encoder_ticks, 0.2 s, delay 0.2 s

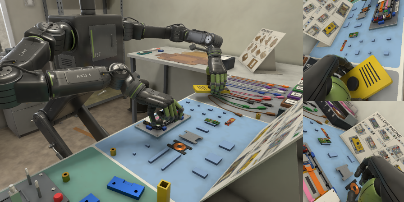R joints 66 58 -80 123 24 -56 61, 510 -171 47, 34 3 -94, 89 31 33, 19, tips 17 23 106, 17 71 108, 6 44 74, -10 40 66, -21 39 60. L joints 80 56 -83 90 103 -57 -30, 526 228 53, -3 -1 -100, -53 85 0, 67, tips 15 -8 124, 20 -90 125, 4 -90 126, -12 -91 122, -27 -85 109. Torso joints 328. Base. Camera 765 -709 388, -47 79 -40, 86 51 1
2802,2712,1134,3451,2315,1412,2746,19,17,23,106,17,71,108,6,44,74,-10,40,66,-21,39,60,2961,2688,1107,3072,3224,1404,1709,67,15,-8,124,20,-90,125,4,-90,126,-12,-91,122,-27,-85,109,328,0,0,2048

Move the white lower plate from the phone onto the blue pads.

2894,2756,1063,3423,2548,1567,2493,19,17,23,106,17,71,107,6,44,74,-10,40,66,-21,39,60,2960,2688,1107,3071,3224,1405,1709,53,19,-69,100,19,-51,118,5,-69,122,-11,-81,121,-27,-85,109,328,0,0,2048
